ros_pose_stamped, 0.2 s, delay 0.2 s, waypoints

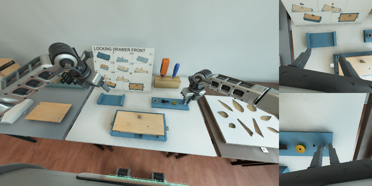R 493 -263 36, 0 0 -100, 24 -97 0, 18. L 426 234 197, 33 -10 -94, -29 -96 0, 80. Base. Camera 117 7 533, 65 6 -76, 9 -100 0
right_pose: {position: {x: 0.4926, y: -0.2631, z: 0.0360}, orientation: {x: -0.992, y: -0.123, z: 0.002, w: 0.001}}
right_gripper: {position: 0.0178}
left_pose: {position: {x: 0.4263, y: 0.2336, z: 0.1967}, orientation: {x: 0.974, y: -0.144, z: 0.171, w: 0.026}}
left_gripper: {position: 0.0795}
base: {forward: 0.0000, left: 0.0000, turn_left: 0.000}

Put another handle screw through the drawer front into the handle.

right_pose: {position: {x: 0.4926, y: -0.2631, z: 0.0360}, orientation: {x: -0.993, y: -0.115, z: 0.000, w: 0.002}}
right_gripper: {position: 0.0000}
left_pose: {position: {x: 0.4264, y: 0.2330, z: 0.1969}, orientation: {x: 0.974, y: -0.142, z: 0.171, w: 0.028}}
